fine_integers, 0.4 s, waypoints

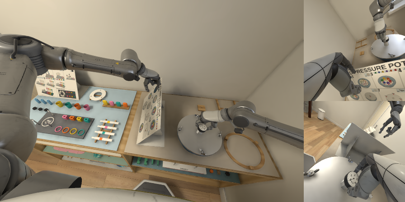R 494 -243 1016, 0 0 -100, 25 97 0, 26, tips 14 21 134, 16 79 135, 6 47 75, -11 44 66. L 635 79 1154, 0 0 -100, -48 87 0, 24, tips 14 -23 135, 17 -79 136, 7 -47 80, -11 -44 71. Base. Camera 134 10 1627, 65 9 -76, 14 -99 0
49430,-24322,101630,3920,31167,-14,2632,1368,2072,13393,1556,7928,13530,645,4721,7471,-1087,4372,6592,63484,7865,115440,-7849,30382,-35,2398,1395,-2268,13454,1656,-7851,13561,676,-4722,7976,-1067,-4369,7145,0,0,0

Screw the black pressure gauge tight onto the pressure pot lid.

49367,-24308,101624,9893,29794,9,1132,1556,4708,12708,1957,5036,12731,747,4723,6982,-1088,4500,6100,63493,7871,115432,-7849,30377,-17,2342,1385,-2278,13453,1648,-7837,13562,672,-4741,7989,-1065,-4369,7154,10,11,2
